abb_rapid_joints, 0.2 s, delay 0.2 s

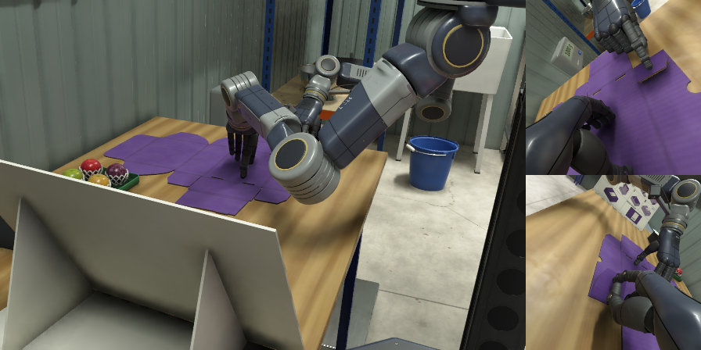R joints 72 38 -83 95 82 -80 -69, 402 -153 794, 2 18 -98, 12 98 18, 0, tips 33 78 95, 29 112 121, 5 40 64, -10 37 59, -22 37 54. L joints 31 47 -74 84 63 -65 -36, 487 15 797, 5 1 -100, -26 96 0, 72, tips 15 -4 124, 21 -92 125, 4 -91 125, -12 -92 122, -27 -91 109. Torso joints 538. Base. Camera 30 1141 1280, 32 -87 -38, -93 -37 6
T_ROB_R: MoveAbsJ [72.3,37.8,-82.9,94.7,81.7,-79.7,-68.7], vmax, fine, tool0;
T_ROB_R: g_MoveTo 0.0;
T_ROB_R: Set_thumb [33.2,78.2,94.7];
T_ROB_R: Set_index [29.2,112.1,120.6];
T_ROB_R: Set_middle [5.5,39.9,64.0];
T_ROB_R: Set_ring [-10.0,37.2,58.7];
T_ROB_R: Set_little [-21.9,37.5,54.5];
T_ROB_L: MoveAbsJ [31.3,47.2,-73.6,83.9,63.5,-64.7,-35.6], vmax, fine, tool0;
T_ROB_L: g_MoveTo 72.2;
T_ROB_L: Set_thumb [15.0,-4.4,124.2];
T_ROB_L: Set_index [20.6,-92.1,125.4];
T_ROB_L: Set_middle [4.1,-91.2,125.1];
T_ROB_L: Set_ring [-12.4,-92.0,121.6];
T_ROB_L: Set_little [-26.9,-90.5,108.6];
Set_torso [537.7];
Set_base [0.0,0.0,0.0];

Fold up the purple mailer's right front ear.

T_ROB_R: MoveAbsJ [71.9,39.2,-81.9,95.4,82.2,-80.7,-67.5], vmax, fine, tool0;
T_ROB_R: Set_thumb [33.2,78.2,94.6];
T_ROB_R: Set_index [29.3,109.7,120.9];
T_ROB_R: Set_middle [5.4,39.9,63.9];
T_ROB_R: Set_ring [-10.4,37.4,58.4];
T_ROB_R: Set_little [-21.9,37.7,54.5];
T_ROB_L: MoveAbsJ [31.7,46.1,-74.2,82.7,63.3,-63.9,-37.2], vmax, fine, tool0;
T_ROB_L: g_MoveTo 73.4;
T_ROB_L: Set_thumb [15.0,-3.5,124.5];
T_ROB_L: Set_index [20.7,-91.1,125.6];
T_ROB_L: Set_middle [4.1,-91.3,125.8];
T_ROB_L: Set_ring [-12.4,-91.6,121.6];
T_ROB_L: Set_little [-27.5,-92.9,107.6];
